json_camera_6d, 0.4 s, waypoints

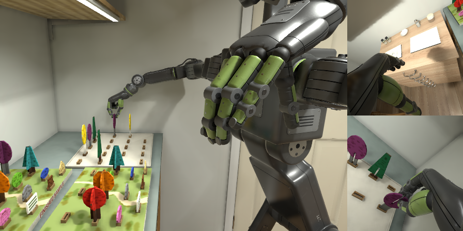R -312 -1 1314, -16 96 22, -99 -14 -9, 2, tips 15 35 124, 24 53 126, 7 52 126, -10 40 66, -21 39 60. L 95 10 295, -2 97 24, 93 -7 36, 96, tips 15 12 123, 21 -106 124, 4 -106 125, -13 -107 122, -28 -104 102. Base. Camera 1282, 2 -97 -24
{"right": {"position": [-0.312, -0.001, 1.314], "rotation": [0.057, 0.233, -0.971, -0.986, -0.141, -0.092], "gripper": 0.002, "thumb": [0.015, 0.035, 0.124], "index": [0.024, 0.053, 0.126], "middle": [0.007, 0.052, 0.126], "ring": [-0.010, 0.040, 0.066], "little": [-0.021, 0.039, 0.060]}, "left": {"position": [0.095, 0.010, 0.295], "rotation": [-0.369, -0.228, 0.901, 0.929, -0.068, 0.364], "gripper": 0.096, "thumb": [0.015, 0.012, 0.123], "index": [0.021, -0.106, 0.124], "middle": [0.004, -0.106, 0.125], "ring": [-0.013, -0.107, 0.122], "little": [-0.028, -0.104, 0.102]}, "base": [0.000, 0.000, 0.000]}

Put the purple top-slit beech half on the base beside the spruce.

{"right": {"position": [-0.310, -0.057, 1.290], "rotation": [0.068, 0.231, -0.971, -0.985, -0.139, -0.102], "gripper": 0.001, "thumb": [0.020, 0.074, 0.103], "index": [0.019, 0.035, 0.115], "middle": [0.005, 0.032, 0.113], "ring": [-0.010, 0.040, 0.062], "little": [-0.020, 0.039, 0.057]}, "left": {"position": [0.095, 0.010, 0.295], "rotation": [-0.369, -0.229, 0.901, 0.929, -0.068, 0.364], "gripper": 0.096, "thumb": [0.015, 0.012, 0.123], "index": [0.021, -0.106, 0.124], "middle": [0.004, -0.106, 0.125], "ring": [-0.013, -0.107, 0.122], "little": [-0.028, -0.104, 0.102]}, "base": [0.000, 0.000, 0.001]}
